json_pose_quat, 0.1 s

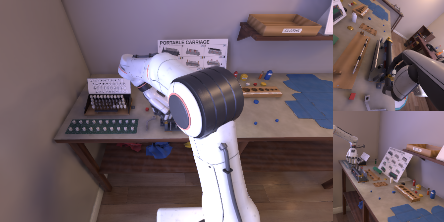R 542 144 64, 0 0 -100, -34 -94 0, 4, tips 24 47 154, 28 81 156, 9 64 89, -14 60 80, -31 59 72. Base. Camera 23 155 628, 71 -2 -71, -2 -100 0
{"arm": {"position": [0.542, 0.144, 0.064], "rotation": [0.000, 0.985, -0.172, 0.002], "gripper": 0.004, "thumb": [0.024, 0.047, 0.154], "index": [0.028, 0.081, 0.156], "middle": [0.009, 0.064, 0.089], "ring": [-0.014, 0.060, 0.080], "little": [-0.031, 0.059, 0.072]}, "base": [0.000, 0.000, 0.000]}

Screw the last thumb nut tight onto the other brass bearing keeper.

{"arm": {"position": [0.541, 0.145, 0.063], "rotation": [-0.001, 0.985, -0.170, 0.003], "gripper": 0.007, "thumb": [0.024, 0.045, 0.154], "index": [0.028, 0.083, 0.156], "ring": [-0.014, 0.061, 0.079], "little": [-0.030, 0.059, 0.072]}}
